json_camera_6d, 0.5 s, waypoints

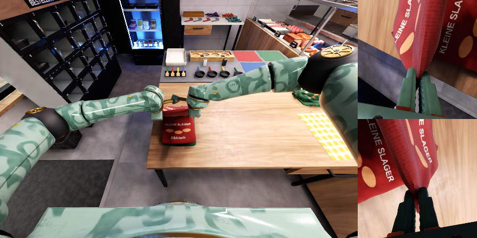R 63 -50 612, -2 13 99, -3 -99 13, 7. L -96 -36 611, -1 14 99, 4 99 -14, 6. Base. Head 0 52. Camera 1423, 0 -62 -78
{"right": {"position": [0.063, -0.050, 0.612], "rotation": [-0.999, 0.030, -0.028, -0.033, -0.992, 0.126], "gripper": 0.007}, "left": {"position": [-0.096, -0.036, 0.611], "rotation": [0.999, -0.037, 0.016, 0.039, 0.989, -0.143], "gripper": 0.006}, "base": [0.000, 0.000, 0.000], "head": [0.002, 0.901]}

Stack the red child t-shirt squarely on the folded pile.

{"right": {"position": [0.068, 0.046, 0.621], "rotation": [-0.999, 0.030, -0.023, -0.032, -0.997, 0.072], "gripper": 0.005}, "left": {"position": [-0.091, 0.061, 0.619], "rotation": [0.999, -0.037, 0.022, 0.039, 0.995, -0.091], "gripper": 0.004}, "base": [0.000, 0.000, 0.000], "head": [0.005, 0.901]}
